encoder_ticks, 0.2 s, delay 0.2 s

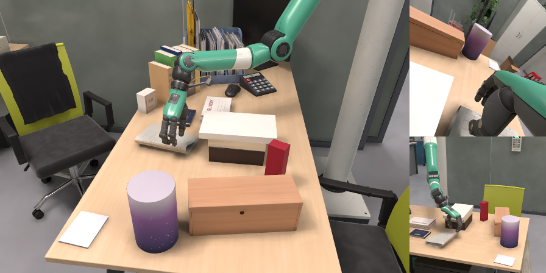R joints -27 26 67 28 -66 -49, 626 391 806, 0 1 -100, 34 94 2, 46, tips 22 25 153, 30 91 155, 6 91 155. Camera 430 1356 1452, 8 -83 -55, -100 -10 0
1744,2340,2816,2361,1293,1494,46,22,25,153,30,91,155,6,91,155

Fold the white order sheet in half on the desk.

1778,2339,2823,2360,1256,1472,46,22,25,153,30,92,155,6,91,154
